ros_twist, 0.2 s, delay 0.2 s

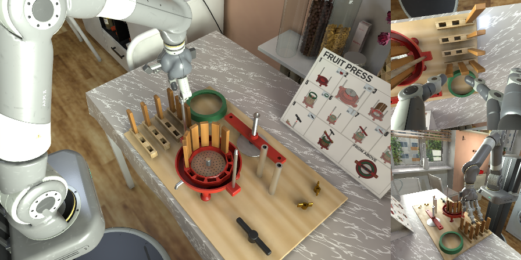R 506 259 203, -1 7 -100, -2 100 7, 40, tips 0 -32 176, 30 120 161, 0 31 178, -30 123 159. Camera 265 -472 899, 24 60 -76, 90 -42 -5

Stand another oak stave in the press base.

twist: {linear: {x: -0.102, y: 0.114, z: -0.055}, angular: {x: 0.01, y: 0.02, z: 0.30}}
gripper: {position: 0.040}
thumb: {thumb_x: 0.000, thumb_y: 0.000, thumb_z: 0.000}
index: {index_x: 0.000, index_y: 0.000, index_z: 0.000}
middle: {middle_x: 0.000, middle_y: 0.000, middle_z: 0.000}
ring: {ring_x: 0.000, ring_y: 0.000, ring_z: 0.000}
